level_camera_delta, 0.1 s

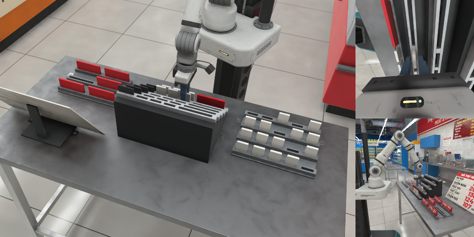R 53 866 1010, 0 100 0, -34 0 -94, 20. Base. Camera 957, 2 70 71, 100 -3 0

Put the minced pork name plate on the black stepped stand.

R484469512500500500500 B500500500
